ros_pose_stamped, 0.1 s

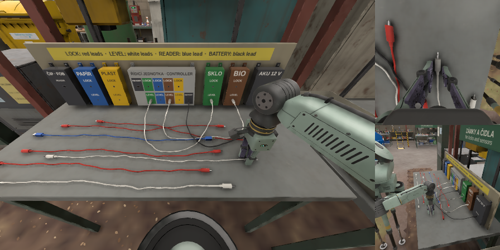R 497 -216 19, 0 -7 -100, -100 2 -1, 21. Base. Head 0 42. Camera 239 0 408, 74 0 -67, 0 -100 0
pose: {position: {x: 0.4971, y: -0.2157, z: 0.0194}, orientation: {x: 0.701, y: -0.712, z: 0.025, w: 0.021}}
gripper: {position: 0.0209}
base: {forward: 0.0000, left: 0.0000, turn_left: 0.000}
head: {pan: 0.001, tilt: 0.732}

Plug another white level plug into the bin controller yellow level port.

pose: {position: {x: 0.4971, y: -0.2156, z: 0.0185}, orientation: {x: 0.701, y: -0.712, z: 0.022, w: 0.024}}
gripper: {position: 0.0000}
base: {forward: 0.0002, left: 0.0000, turn_left: 0.000}
